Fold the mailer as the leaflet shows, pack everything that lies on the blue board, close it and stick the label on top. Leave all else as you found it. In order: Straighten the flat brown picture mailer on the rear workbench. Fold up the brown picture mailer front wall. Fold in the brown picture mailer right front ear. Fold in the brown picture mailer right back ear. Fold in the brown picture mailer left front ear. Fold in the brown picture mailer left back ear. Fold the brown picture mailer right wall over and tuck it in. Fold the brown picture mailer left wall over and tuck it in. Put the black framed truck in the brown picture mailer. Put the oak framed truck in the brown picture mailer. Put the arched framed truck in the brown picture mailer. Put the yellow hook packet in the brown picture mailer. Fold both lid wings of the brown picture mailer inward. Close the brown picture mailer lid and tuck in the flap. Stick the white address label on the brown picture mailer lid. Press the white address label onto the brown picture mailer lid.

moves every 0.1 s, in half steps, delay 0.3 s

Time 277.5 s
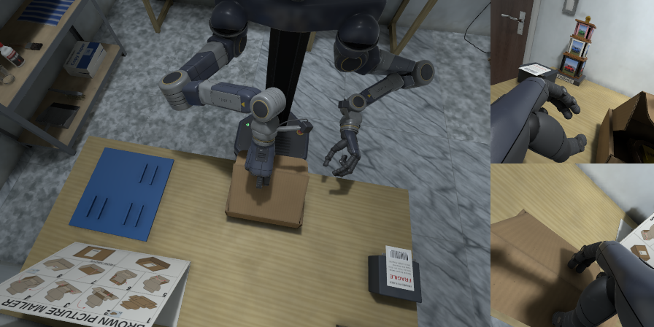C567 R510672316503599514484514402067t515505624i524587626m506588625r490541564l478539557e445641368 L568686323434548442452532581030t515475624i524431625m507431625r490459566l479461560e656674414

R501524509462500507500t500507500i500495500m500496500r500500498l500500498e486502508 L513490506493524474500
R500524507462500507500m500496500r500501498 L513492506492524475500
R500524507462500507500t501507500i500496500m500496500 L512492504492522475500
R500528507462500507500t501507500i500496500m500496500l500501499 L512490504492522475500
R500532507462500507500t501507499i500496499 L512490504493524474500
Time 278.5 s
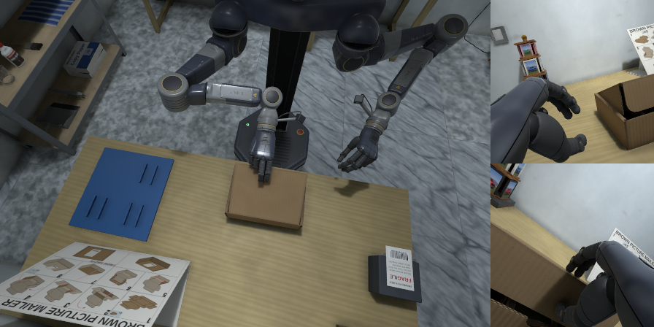C567 R511686318491584446486445417046t515517624i524578625m506579625r490541562l478540556e441647370 L576683326443573463514553584030t515475624i524431625m507431625r490459566l478461560e658641423

Rt501501500m500499500r500501500 L512490504493522474500
Rt501500500i500498500m501500500r500500502l501500501 L510492505493522474500e497486495
Rl501500502 L509492507492524475500e500502493
Rm500501500r500499502 L510492505492524475500e502506492
Rt500501500i500499500r500499502l500499502 L511492507493524474500e500496493
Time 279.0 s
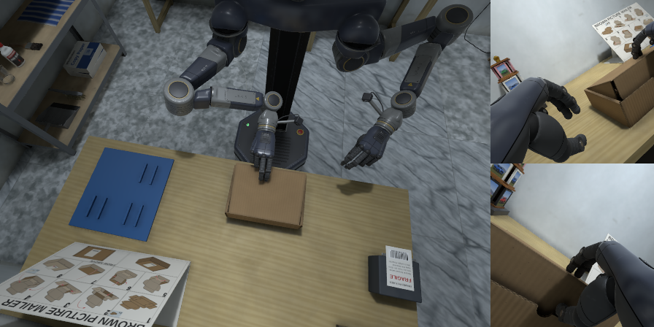C567 R511689320490578438487437423047t515516624i524578625m506578625r490542560l478540554e443649368 L580681327457585469548551572030t515475624i524431625m507431625r490459566l478461560e657634424

L511492507493524474500e501500490
R498500501r500500502l500499502 L509490507492524475500e503506489
L509492507492524475500e503510486
Rt500501500 L509494507495522475500e502504485
Rr500500501 L505494504496512486500
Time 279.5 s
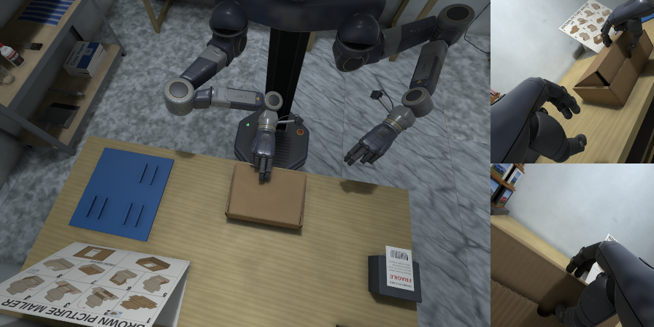C567 R511689320490578438487437423048t514515624i524578625m506579625r490540563l478539557e443649368 L584679329472592471574540554030t515475624i524431625m507431625r490459566l478461560e657634422

L501496502499504494500
hold
hold
hold
hold
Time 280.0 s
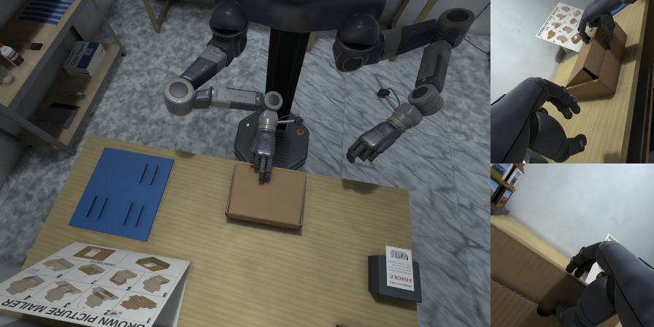C567 R511689320490578438487437423049t514515624i524578625m506579625r490541564l479539558e443649368 L586678330482594470585530543030t515475624i524431625m507431625r490459566l478461560e657635420

hold
L497498502
hold
Rl500500501
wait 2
R498500501510500497500t501500500 L496502470492490510500t500499500m500501500
R498502504520500495500t500501500i500501500l500500499 L493506439484478516500t501492499i499504500m499504499r500500499l500500499
R500502507523500496500t500499500i500501500m500502500 L492508428484474519500t500499500i500501500m500501500r500501500l501500500
R499506510524498497500m500501500 L492508428482474520500t501491498i500505499m500505498r500500498l501499499
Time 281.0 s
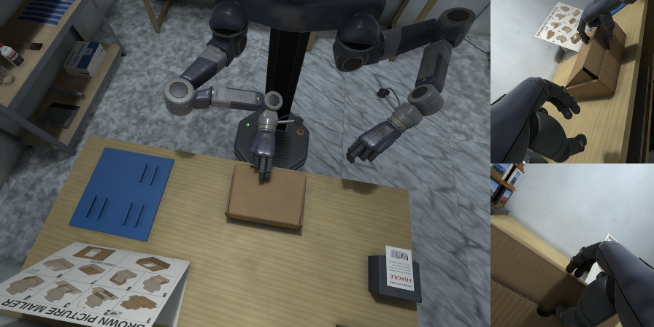C567 R511689320490578438487437423049t514515624i524578625m506579625r490541565l478539559e443649368 L586678330482594470585530543030t515475624i524431625m507431625r490459566l478461560e657634420

R501512513521498497500t500497500i500501500m500501500e493494504 L497508429481474519500t500502500i501500500m500499500r500500501l500500501
R501518518519500496500t500498500i500499500e497502502 L507506433481474519500t500495499i500503499m500503499r500500499l500500499
R502530520520500498500t500491500i500508500m500508500l500500501e497514499 L517508439481476519500t501490498i499506499m500505499r500500497l500500497
R502540520518500499500i500509500m500508500r500500501l501500501e499520498 L527508444481476519500t501486496i499507498m500507498r500500497l501500497
R501534513511500498500i500509500m500508500 L538508451481474519500t499506502i500497501m500498501r500500502l500500501
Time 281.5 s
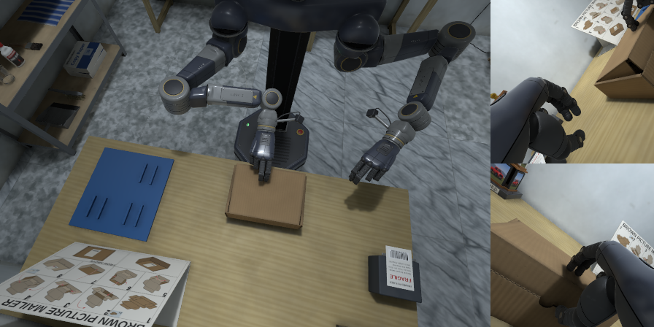C567 R511691322493589455485454412053t514514624i524582625m506583625r490541565l478539558e441649370 L584680310475584452567551554019t516469623i524435625m506435624r490460565l479461559e659640411

R499524505t501497500i500506499 L548508455481474519500m500495502r500500502l500500502
R498510501i500501500 L556506457481474519500t499512503r500500502
Ri500498500 L561506459481476519500r500500501l500500501
Rm500500501 L561508459481476519500
Ri500497500m500499501 L561508459482474520500
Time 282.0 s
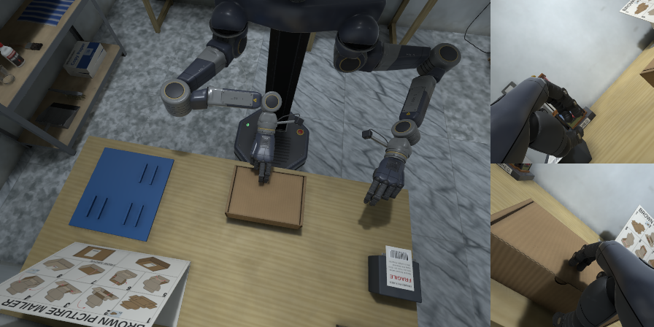C567 R512699326494594465485465408072t514505624i524592625m506593625r490541565l479539559e441653370 L593682294475569432543571556017t515468624i523435625m506436624r490460565l479461558e659659408

Ri500497500m500498501 L559506458482474520500e428626492
L555508463484476516500e415618486
Rm501498501 L533508478490486511500e440572489
Rm501498501 Le478524495
Ri500498501m501497502
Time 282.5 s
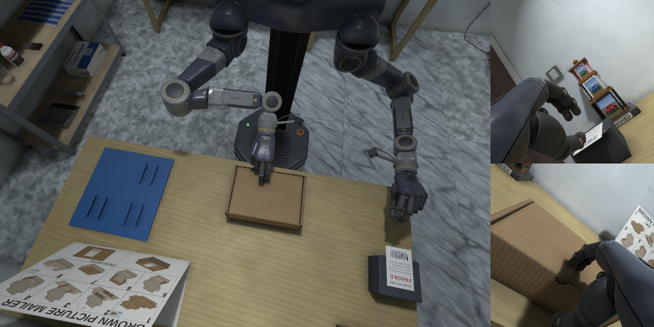C567 R512699326494593465485465408072t515504624i524590625m506593625r490541565l479539559e441653370 L611683281482551416515586549024t515472624i524434625m506434625r490460566l478461559e646693410

L499496503
R498502501
R490482506m500497501
R482460513m500496500
R477444516i500501499e475470517
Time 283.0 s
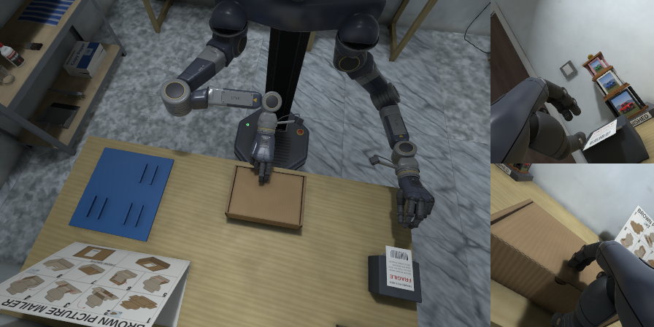C567 R512699326494593465484464408071t515504624i524589626m507592626r490541565l479539559e441652370 L615684278484547413508588546024t515472624i524434625m506434625r490460566l478461559e639702408

R475444517500498500500t500506500i500499499m500496499e473470521
R463460515503486501500t500514500i500491499m500489499e446480546
R449478512505472504500t500514500i500488500m500488499e418486577
R443486511503464505500t500512500i500487500m500488499e410492598 L497498502
R443488513503464505500t500501500i500496500m499500500e419496607
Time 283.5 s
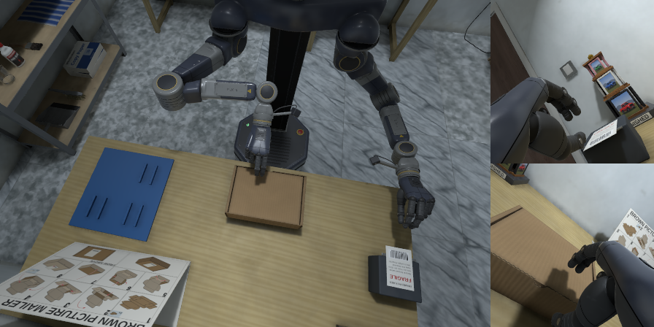C567 R507688328494594466485465407067t515505624i524588625m507587626r490541565l479539559e436647373 L616684278484547413508588546024t515472624i524434625m506434625r490460566l478461559e638702408

R444486512505464504500t500504500i500498500m500498500e430496612
R445486510505464504500t500500501i500497500m500497500e443498611
R443488511505464504500t500503500i500496500e461492605
R443488511503464505500t500504500i500496500m500496500e471486599
R445486510502464503500t500508499e483488585
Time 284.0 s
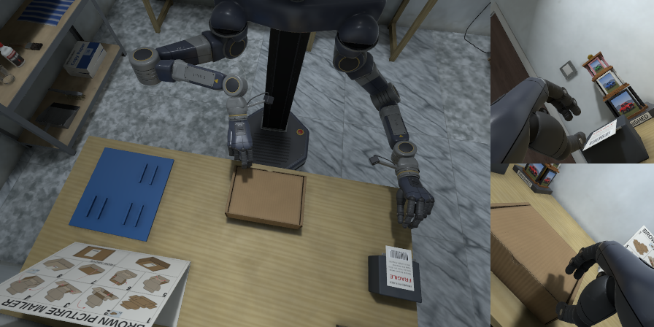C567 R493684331500595469516470406042t515518624i524575625m506576625r490541565l479539559e414644399 L615684278484547413508588546024t515472624i524434625m506434625r490460566l478461559e639702408

R445486510502464503500t500502500e488498573
R445486510503464505500t500505499i500497499m500497499
R445488510506464506500t501511498i499493499m500493499r500500497l500501498
R446488511505464504500t500499500i500500501m500500501r500500501l500500501
R451488511503466505500i500502501m500502501l500500501
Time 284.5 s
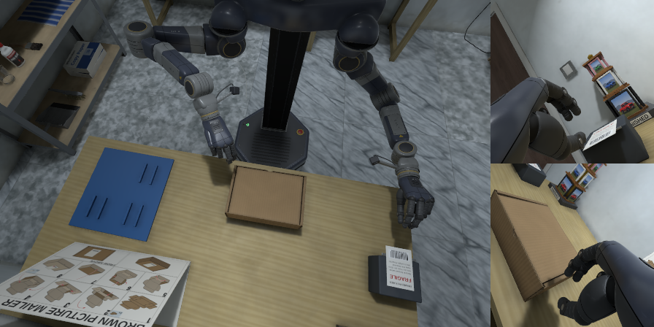C567 R478681334506596473547474416030t515525624i524570625m506571625r490541565l479539559e407642425 L615684278484547413508588546024t515472624i524434625m506434625r490460566l478461559e638703408

R470492509502478503500r500500502e498518501
hold
hold
hold
hold
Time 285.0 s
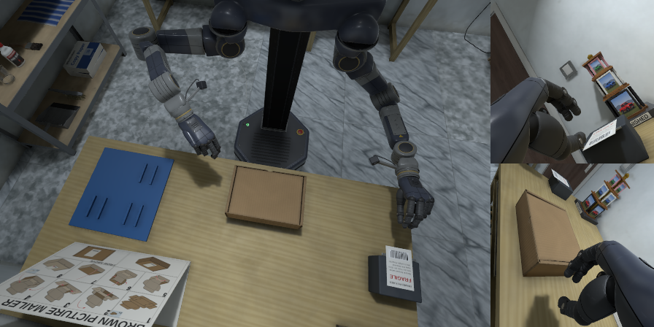C567 R465678336510597479571478433029t515525624i524569625m506570625r490541566l479539560e406651430 L615684278484547413508588546024t515472624i524434625m506434625r490460566l478461559e638703408

hold
L499532475
L497566448
L491566438
L490540441
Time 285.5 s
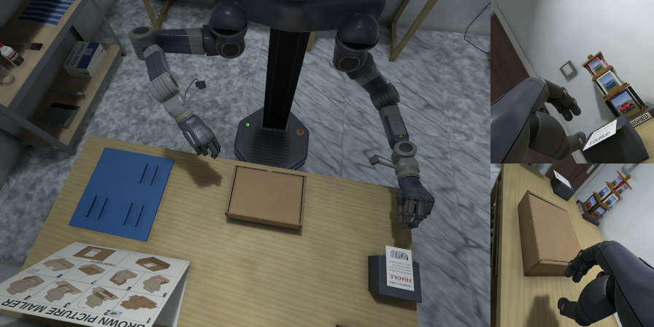C567 R465678336509597479571479433030t515524624i524569625m506570625r490541566l479539560e406651429 L615685277485547413508588546024t515472624i524434625m506434625r490460566l478461559e638702408

L491516450
L492502460
L497496479
hold
hold
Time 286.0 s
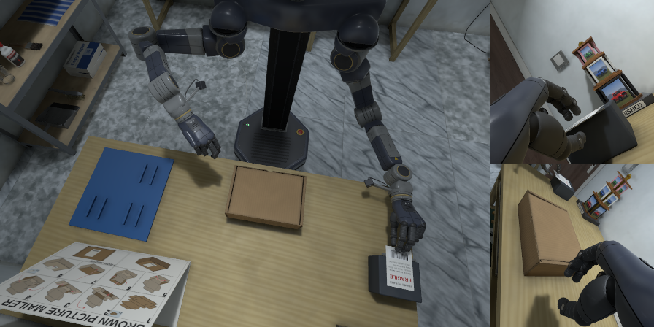C567 R465678336509597479571479433030t515524624i524569625m506570625r490541566l479539560e406651429 L613697261484547413508588546024t515472624i524434625m506434625r490460566l478461559e623712394

Lt500496500i500504500m500504500
Lt500495500i500505500m500505500
Lt500495500i500505500m500505500
Lt500496500i500505500m500505500
Lt500496500i500505500m500505500
Li500505500m500505500
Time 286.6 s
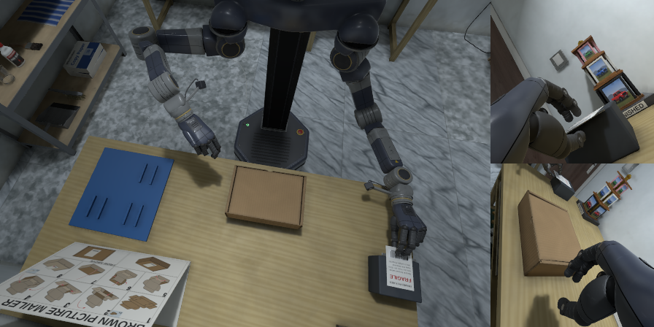C567 R465678336509597479571479433030t515524624i524569625m506570625r490541566l479539560e406651429 L613697259484547413508588546018t515470624i524437625m506437625r490460566l478461559e622711391

Lt500496500i500505500m500505500
Lt500496500i500505500m500505500
Lt500496500i500506500m500505500
Lt500496500m500502500
Lt500496499i499502499m500502499
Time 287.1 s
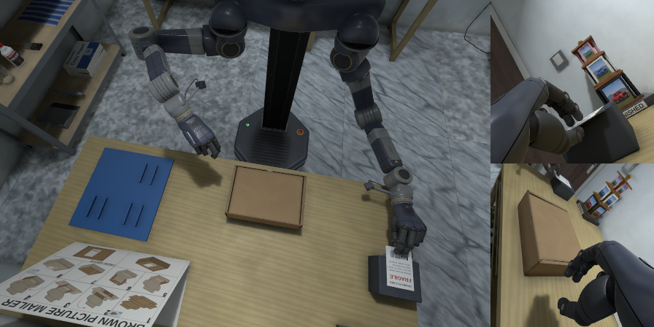C567 R465678336509597479571479433030t515524624i524569625m506570625r490541566l479539560e406651429 L613697259484547413508588546005t515464624i524444626m506444625r490460566l478461559e622711391

L500500500t501491497i499503498m499503498r500500498l501500498
L501496502t501488495i498505497m499505496r500500497
L502478508l501499497
L505458516t501491497m500506497r500500497
L505448525i499506498r500500497l501500498
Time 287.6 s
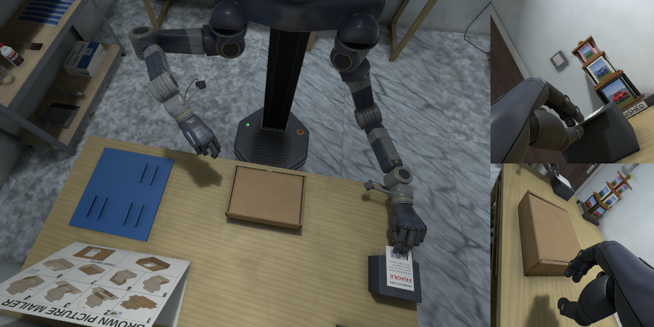C567 R465678336509597479571479433030t515524624i524569625m506570625r490541566l479539560e406651429 L613697260484547413508588546000t515462625i524447626m506447626r490460566l479461559e622711391

L505446525r500500497l500500498
L502448520r500500497l500500498
L501450518l500500498
L502450520r500499497l500499498
L504448519
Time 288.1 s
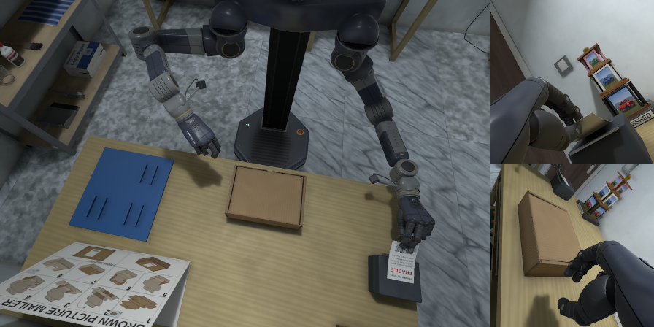C567 R465678336509597479571479433030t515524624i524569625m506570625r490541566l479539560e406651429 L614687263485547413508588546000t515459623i523448625m507448625r490460561l479460555e633704394

L504448519
L502452520r499499499l500499498
L503470512
L500490504
Lr500499499
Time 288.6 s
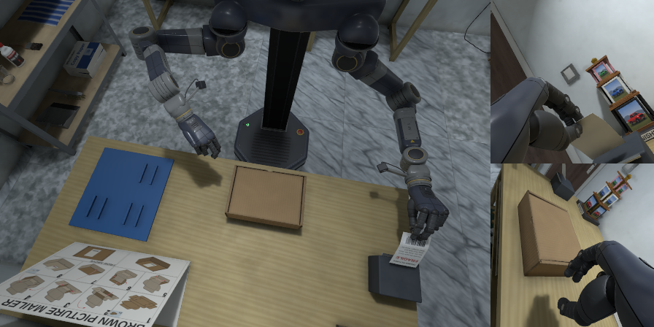C567 R465678336509597479571479433030t515524624i524569625m506570625r490541566l479539560e406651429 L615673268485547413508588546000t515459624i524448625m507448625r491459558l479459552e648687397

hold
hold
hold
hold
L502498503
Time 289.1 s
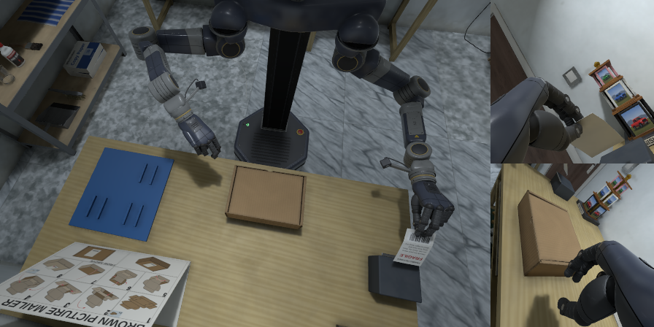C567 R465678336509597479571479433030t515524624i524569625m506570625r490541566l479539560e406651429 L615669269484547413508588546000t515459624i524448625m507448625r490458556l478459551e650682398

hold
hold
hold
L459496517e517460497
L419496532
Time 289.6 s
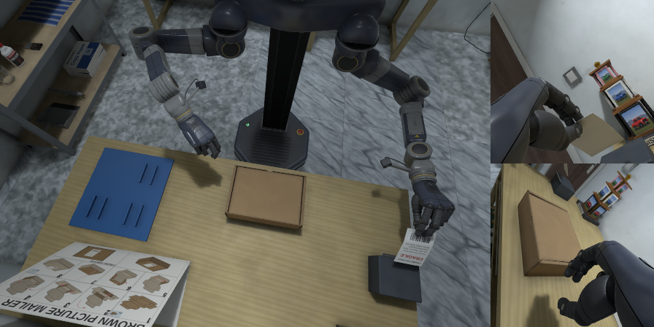C567 R465678336509597479571479433030t515524624i524569625m506570625r490541566l479539560e406651429 L615669269485547413508588546000t515459624i524448625m507448625r490458556l478459551e650682398

L407496539
L407498539
L407500539e500458465
L408500537
L408498537
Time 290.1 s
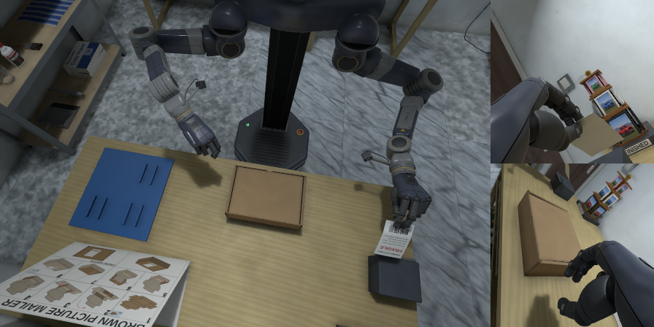C567 R465678336509597479571479433030t515524624i524569625m506570625r490541566l479539560e406651429 L599669276485547413508588546000t515459624i524448625m507448625r490458556l478459551e654673397

L409498538e480494447
L409496538e473496439
L409496538e463506434
L409498538e453512430
L409498538e442516427
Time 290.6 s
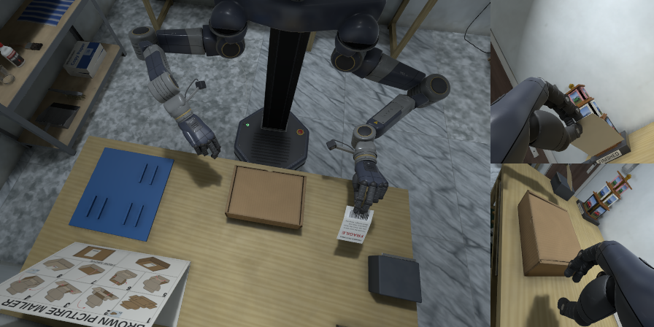C567 R465678336509597479571479433030t515524624i524569625m506570625r490541566l479539560e406651429 L573669286485547413508588546000t515459624i524448625m507448625r490458556l478459551e651667386

L409498538e432518426
L409498538e422520428
L410498537500498500500e417522431
L410496537e408520436
L410496537e402514442
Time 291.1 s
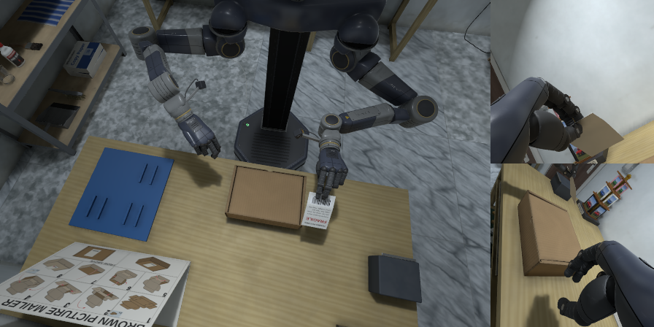C567 R465678336509597479571479433030t515524624i524569625m506570625r490541566l479539560e406651429 L548669296485547413508588546000t515459624i524448625m507448625r490458556l478459551e638670367

L409498538e396514451
L409498538e394512459
L417498536e401508471
L449498524
L485498509
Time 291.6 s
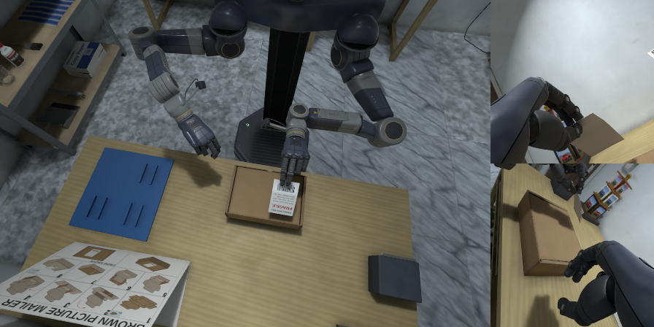C567 R465678336509597479571479433030t515524624i524569625m506570625r490541566l479539560e406651429 L522668306486547413508588547000t515459624i524448625m507448625r490458556l478459551e612675350

L503498501
hold
hold
hold
L503500501
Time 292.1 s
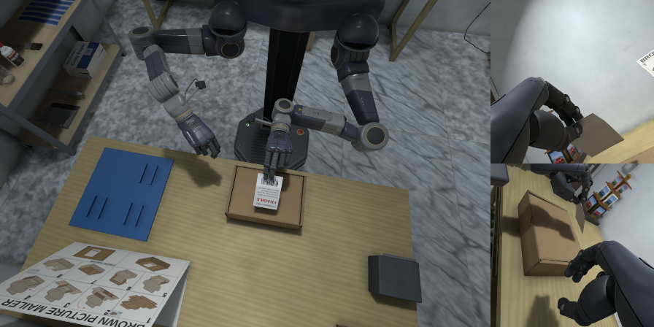C567 R465678336509597479571479433030t515524624i524569625m506570625r490541566l479539560e406651429 L513668309486547413508588546000t515459624i524448625m507448625r490458556l478459551e598676346

hold
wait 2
L500512504
R505500497501498502500 L498526508500498500500
R519500473507488508500 L498530508
R534500444514480515500 L497530507
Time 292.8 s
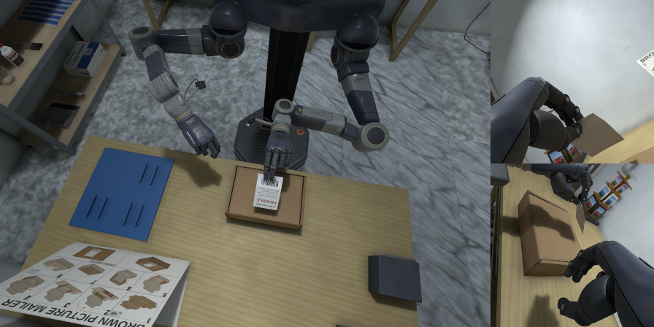C567 R465678336509597479571479433030t515524624i524569625m506570625r490541566l479539560e406651429 L513668309485547413508588546000t515459624i524448625m507448625r490458556l478459551e599676346

R543500432517476517500e531456377 L499532503e498510504
R545500431517476520500 L503532501e498506504
R544498434516476519500 L504528507503500501500
R544500434516476519500 L504526514507500500500
R546502433516476519500 L503526517511500498500
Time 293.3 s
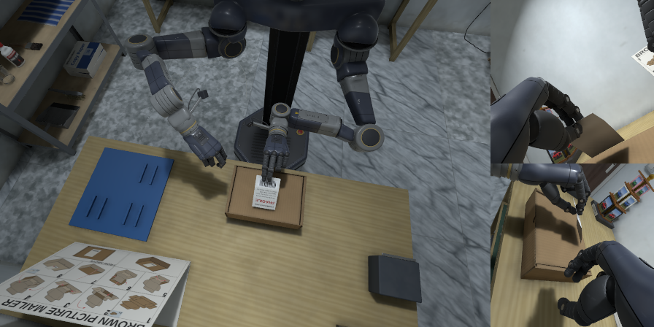C567 R472678324501600491582494443030t515524624i524569625m506570625r490541566l479539560e412643404 L512677310486547413507588547000t515459624i524448625m507448625r490458556l478459551e597680347

R553506433516478519500 L503524517514500496500
R565514438511482514500e599488408 L505524516517500497500
R577522445506488510500e596496426 L504524514520500498500
R581528456503494505500e586510441 L503526512520500498500
R580536466e574520453 L502524511519500496500
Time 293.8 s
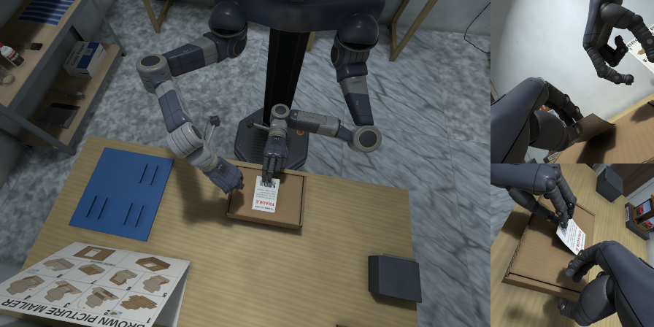C567 R482679308486599504591514461030t515524624i524570625m506570625r490541566l479539560e429639380 L513684313487554417508584553000t515459624i524448625m507448625r490458556l478459551e597683349

R566538474498500501500e558520468 L501514506512500497500
R548540483 Li499506497m499504498r500499499
R525536492
R509528499
R501516502
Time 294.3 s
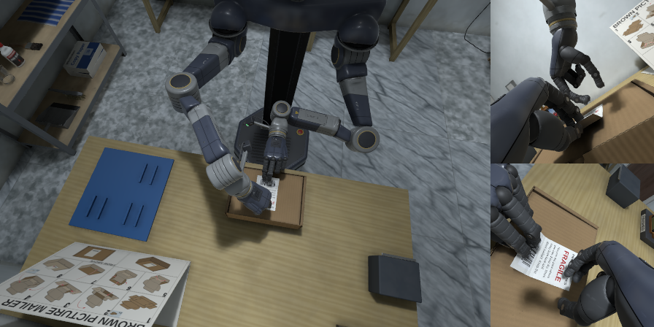C567 R503688296481598507592521468030t515524624i524570625m506570625r490541566l479539560e451641365 L513691316489567427510574566000t515460624i524448625m507448625r490458556l478459551e597686350

R496510505i500503501
R497500514m500502501
R498488524i501504501
R503486536i501504501
R507490543i501501500e473486514
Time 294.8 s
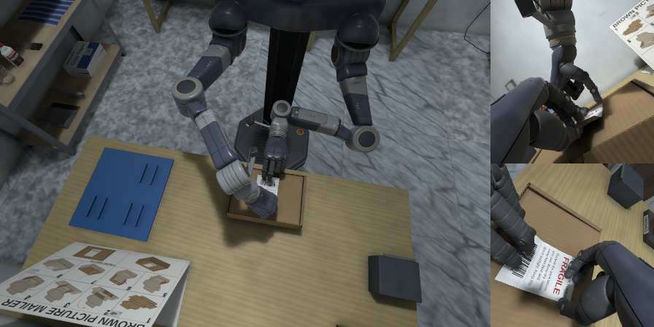C567 R507693294481598506593519467028t515524624i523567625m506568625r490541566l479539560e453644364 L513691316489567427510574566000t515460624i524448625m506448625r490457556l478459551e597686350

R507508535i500499500e478498511
R503524521e487512505
R502520511
hold
hold
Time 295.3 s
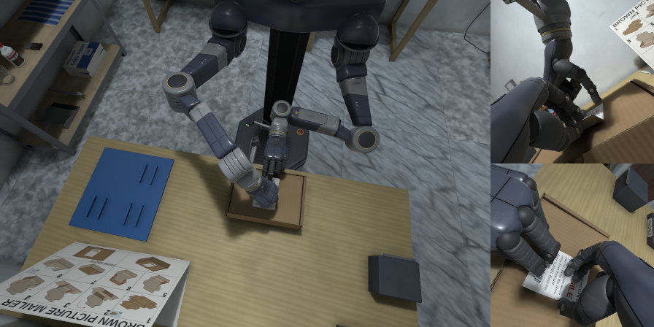C567 R507692303480598506592520467031t515524624i524571626m506570626r490541566l479539560e447642367 L513691316489567427510574566000t515460624i524449624m506448625r490457556l478459551e597686350

Ri501502500 Lt500494498i498504499m500503499
Ri501503500 Lt500498500i499501500m500501500
Ri501503501 Lt500501500i500499500m500499500
Rm500502501 Lt500502500i501498500m500498500
Ri501504501 Lt500504500i501497500m500496500
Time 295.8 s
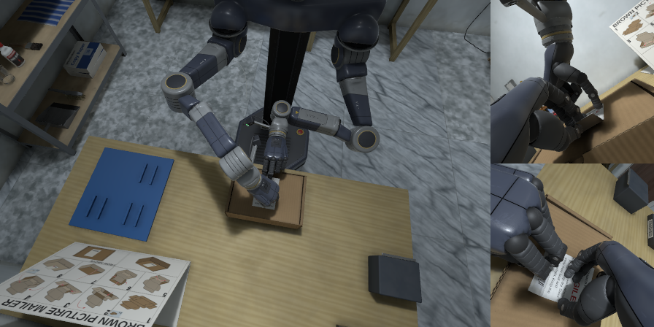C567 R508693303482598505592519467029t515524624i523568625m506569625r490541566l479539560e446643367 L513691316489567427510574566000t515460624i524449625m506448625r490457556l478459551e597686350

Ri501504501 Lt500505500i501495500m500495500
Rm500502501 Lt500507500i500494500m500494500r500502504l500501503
Ri501505501 Lt500507500i499494500m500495500r500501503
Rm500503501 Lt500506500r500502507l501502506
Lt500504500r500501504l500501503
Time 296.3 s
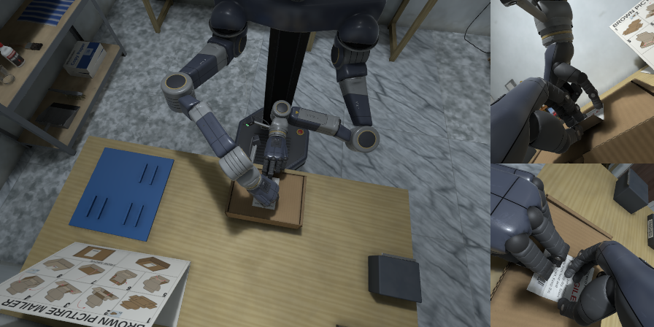C567 R508693303482598505592519467029t515524624i523568625m506569625r490541566l479539560e446643367 L513691316489567427510574566006t515464624i525444625m506443625r490457556l478459551e597686350

Ri502505501
Ri502505502 Lt500501500r500500502l500500502
Ri502506502 L500498504t500504500i500497500m500497500r500501503
Rm501503502 L502496515t500503501r500500502
L503492528r500500502l501500502
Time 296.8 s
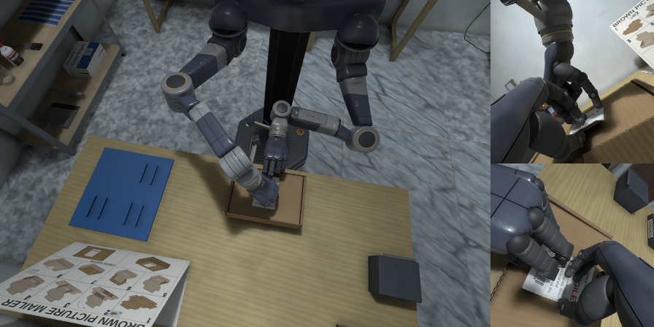C567 R508693303482598505593519467030t515524624i523569625m506570625r490541566l479539560e446643367 L513691316489567427510574566017t515471624i524439625m506439625r490459562l478461556e597686350

L505490536e492498498
Ri501507501 L507490535t500498500
Rm500502501 L507492531t500497499
Ri500507501 L508492528502502499500
Ri500508501 L522486513510510497500t500498500
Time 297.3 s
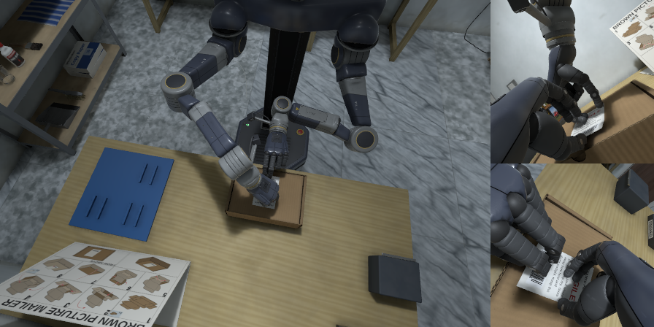C567 R508693304482598505593519467030t515524624i524569626m507570625r490541566l479539560e446643367 L514690321488567427510574566023t515474625i524436625m506436625r490460565l479461559e596686350

R497510502 L540480497522520494500
R497496502 L550476491525526492500e604470517
R499478505 L553474491523528491500t500505500i500494500m500495500e609464526
R501470513m500499500 L555478490520528490500t500513500i500486501m500486500e615464540
R504470526i499496499m500498499 L559480493518530487500t500521500i500479501m500479500
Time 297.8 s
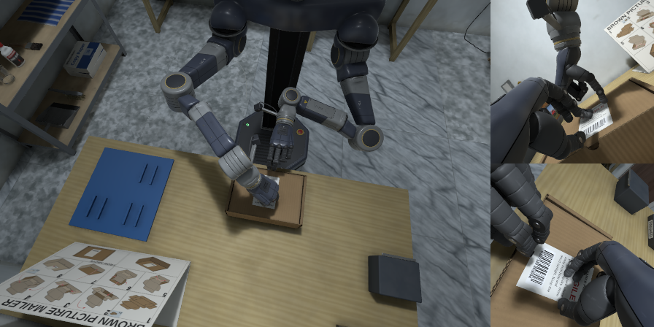C567 R508693304482598506593519467031t515524624i524570625m506571625r490541566l479539560e446643367 L519687326485573434517568571020t515471624i524436625m506436625r490460566l479461559e603685351

R504480535i499494499 L561484493515532486500t500525500i500475500m500476500
R505492539 L565488491512532486500t500524500i500474499m500474500
R506508534 L567490490512532486500t500519499i500483499m500478500
R504524523i500499500 L565490491512534486500t500513498e576422580
R501536513 L564490490512534486500i500495499e560420573
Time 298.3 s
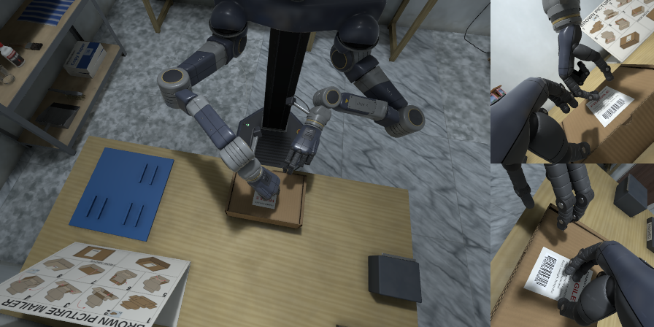C567 R508687308481598506592520468032t515524624i524573626m507570626r490541566l479539560e443639369 L535682324478586453545551573061t515491625i524415626m506415625r490460566l479461559e633674364

R500536507 L564488490512532486500e537440557
R498522504 L562488491511532484500e521466539
R498512504 L562488491510532485500e508494521
L562490491511534487500e502510508
R495510503 L556492492511532487500
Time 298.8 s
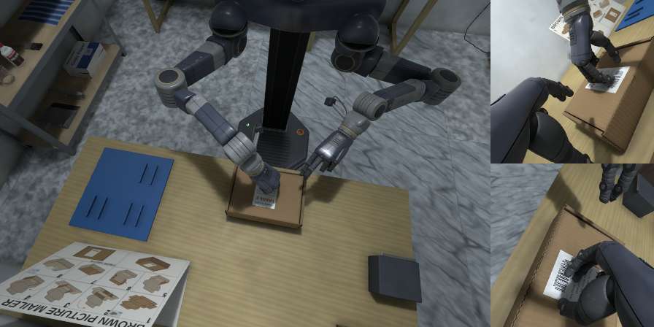C567 R510693314481598506592520467030t515524624i523569625m507569625r490541566l479539560e440642371 L553679321480593470572535560096t515511623i524395624m506394625r490460566l479461559e652656384

Ri501503501m500502501 L531494498507520491500
Ri501504501m500503501 L508496502502508496500
hold
Ri501504501
Ri501504501m500503501
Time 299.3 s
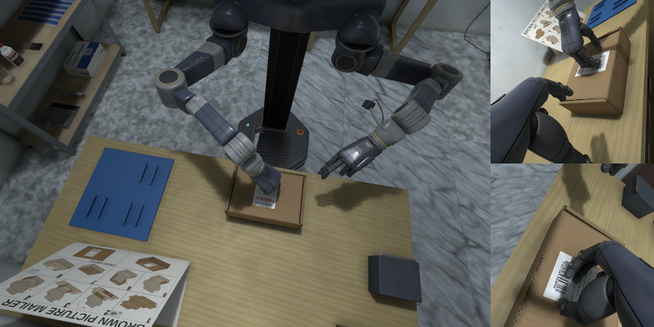C567 R510693314482598506592519467029t515524624i523568625m506568625r490541566l479539560e440642371 L569677319484597483589522541096t515512623i524394624m506393625r490460566l479461559e654656387

Ri501505501
L497500502
Ri502505502m499504502 L494500501
Ri502505502
hold
Ri502506501m500503501
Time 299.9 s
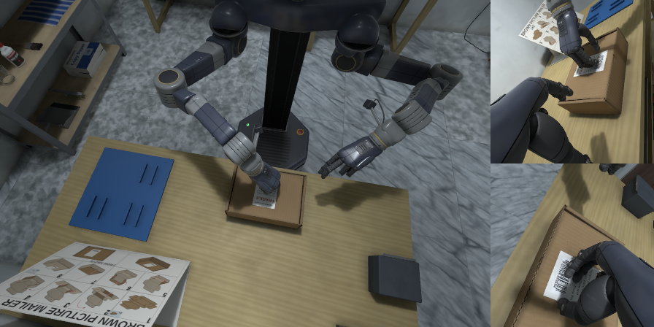C567 R510693314482598506592519467030t515524624i523569625m506569625r490541566l479539560e440642371 L568677319485597483589521540096t515512623i524394624m506393625r490460566l479461559e654656387

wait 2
R481472511501502502500t500495501i501511501m500507501e488480512
R461436524499504498500t500487500i501521500m500517500e466464532
R437436535489512490500t500479500i499521499m500520499e430474563
R414462547485522483500t500475500i499520499m500522499e408498588
R404478550483526480500t500476499i499518499m500521500e403514610
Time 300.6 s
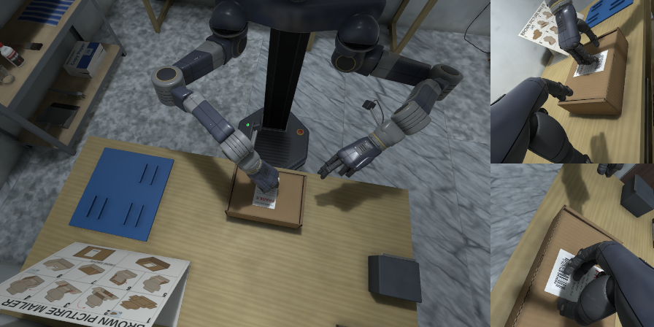C567 R507689315482598506592519466039t515522624i525577626m506575626r490541566l479539560e438640372 L568677319485597483589521540096t515512623i524394624m506393625r490460566l479461559e653656387

R404484550481526481500t500483498
R406488549481524481500t500492498
R406488549483524480500e445544626 L501500502
R406488549483526480500e460546631
R411488546483524483500e475548622
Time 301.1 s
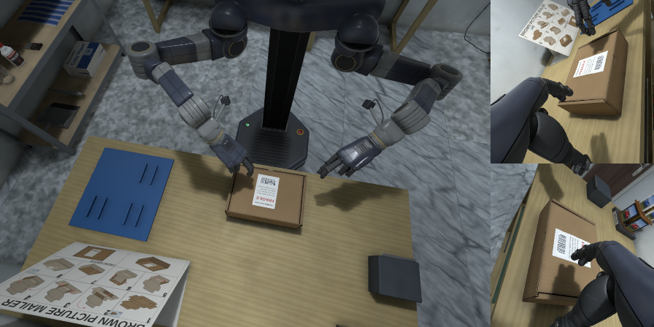C567 R484680327498600492584498446096t515489623i524605624m506605626r490541566l479539560e415640398 L568677319485597483589521540096t515512623i524394624m506393625r490460566l479461559e653656387

R446492530489514490500
R483498510
hold
hold
hold
